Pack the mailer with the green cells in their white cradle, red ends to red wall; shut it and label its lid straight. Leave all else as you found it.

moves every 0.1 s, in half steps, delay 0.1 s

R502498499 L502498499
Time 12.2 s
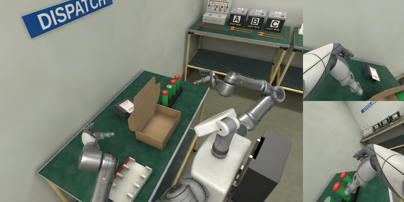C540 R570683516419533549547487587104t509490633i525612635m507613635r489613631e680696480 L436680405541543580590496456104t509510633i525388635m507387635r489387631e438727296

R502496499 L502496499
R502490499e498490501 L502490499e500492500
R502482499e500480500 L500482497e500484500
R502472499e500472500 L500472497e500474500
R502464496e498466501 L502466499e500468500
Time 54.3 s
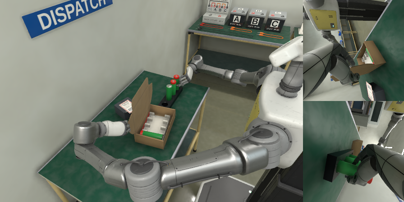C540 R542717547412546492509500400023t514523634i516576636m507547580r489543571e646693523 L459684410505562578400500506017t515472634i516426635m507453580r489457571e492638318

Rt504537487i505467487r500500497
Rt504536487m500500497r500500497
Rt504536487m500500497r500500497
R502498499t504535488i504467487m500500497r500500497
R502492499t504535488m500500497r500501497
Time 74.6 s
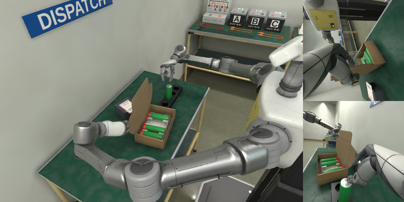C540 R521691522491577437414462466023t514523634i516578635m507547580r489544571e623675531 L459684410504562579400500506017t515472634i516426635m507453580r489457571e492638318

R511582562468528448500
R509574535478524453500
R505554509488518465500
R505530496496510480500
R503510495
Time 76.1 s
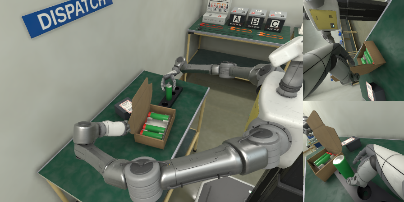C540 R525715524502559419400500497032t513518634i516584635m507547580r489544571e624682528 L459684410505562579400500506017t515472634i516426635m507453580r489457571e492638318

R502508477
R501502489
hold
hold
hold
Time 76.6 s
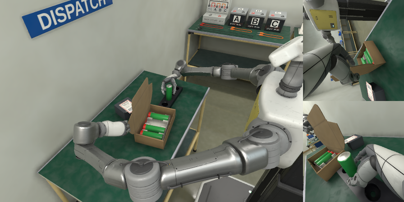C540 R525717519502558419400500497032t513518634i516584635m507547580r489544571e627684528 L459684410505562578400500506017t515472634i516426635m507453580r489457571e492638318

hold
hold
R503498497
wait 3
Rt501506500i500497500
Rt501507500i500495500
Rt501507500i500495500
Rt501505500i500495500
Rt500500499i500495500
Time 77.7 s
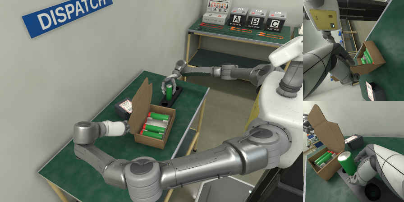C540 R525717519502558419400500497024t514524634i516580635m507547580r489544571e627684528 L459684410505562578400500506017t515472634i516426635m507453580r489457571e492638318

R500498497t500499500i500495500
Rt500501500i500499500
Rt501516497i501488497m500500499r500500499
Rt503529492i503476493m500500497r500500497
Rt504537487i505467488m500500496
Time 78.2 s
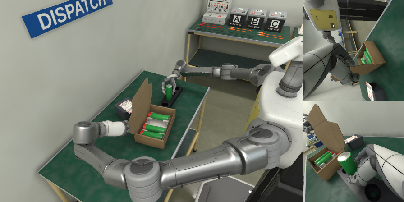C540 R525717519502558419400500497021t514524634i516576635m507547580r489544571e627684528 L459684410505562578400500506017t515472634i516426635m507453580r489457571e492638318

Rt503535487r500500497
Rt504536487i506466487m500500497r500500497
R502492499t504535487m500500497r500500497
R502482499t503535487m500500497r500500497
R502462499t503535487m500500497r500501497
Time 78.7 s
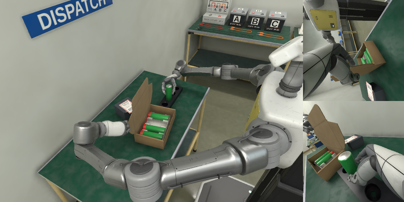C540 R525717519502558419400500497018t515527634i515576635m507547574r489544566e627684528 L459684410505562578400500506017t515472634i516426635m507453580r489457571e492638318

R502438499t503535487m500500497r500501497
R502420493502496509500t503535487m500500497r500501497
R503416482510492523500t503535487m500501497
R500426466517488538500t503535487r500501498e513504500
R497438447522484547500t503535487e511522491
